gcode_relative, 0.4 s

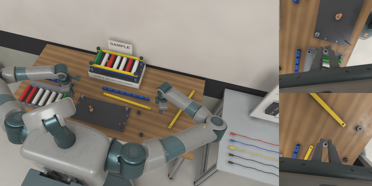R 544 -283 904, 1 0 -100, -96 -26 -1, 17. L 482 307 924, 1 0 -100, -92 -39 -1, 17. Base. Camera -146 -323 2235, 50 13 -86, 28 -96 1

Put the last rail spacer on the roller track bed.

T1 G91 G1 X-50.4 Y75.7 Z17.2 A0.0 B0.0 C0.0 S0.0
T2 G91 G1 X-67.4 Y-25.8 Z13.9 A0.0 B0.0 C0.0 S0.0
